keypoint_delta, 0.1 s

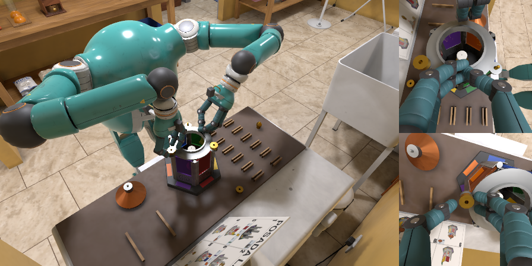R -83 586 473, 0 100 0, 55 0 84, 26, tips 0 -22 145, 12 21 146, -12 21 146. L 11 592 564, -51 74 -43, -64 0 77, 0, tips 0 3 144, 12 -3 146, -12 -4 146. Base. Camera 777, 0 74 67, 100 0 0

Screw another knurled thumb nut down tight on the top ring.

R501500500522501487478501511t500501500i500500500m500499500 L500503500500500500500500500t500485491i500512494m500512494 B500500500
